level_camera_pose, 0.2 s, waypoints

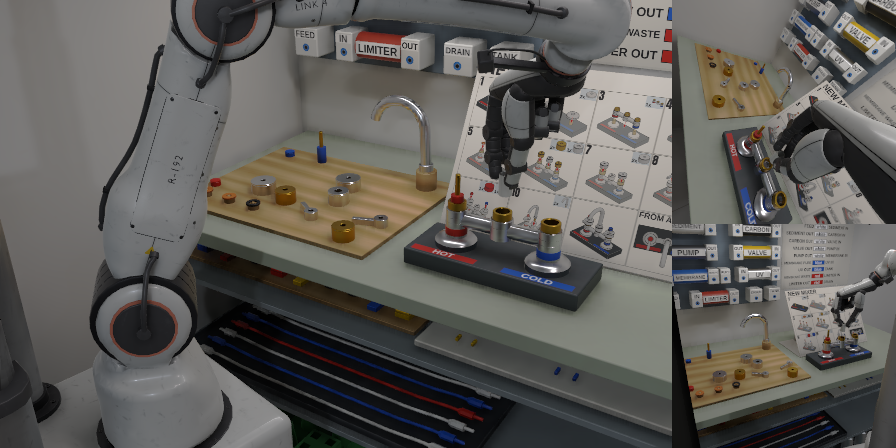R 232 417 1026, -4 100 7, -12 -7 99, 8, tips 20 53 177, 34 84 179, 9 82 177, -14 61 80, -31 60 72. Base. Camera 587, -2 43 90, 100 4 0
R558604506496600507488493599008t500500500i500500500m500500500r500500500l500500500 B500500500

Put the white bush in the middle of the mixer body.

R558605506496600506488493599000t503514496i498490497m500495498l501499500
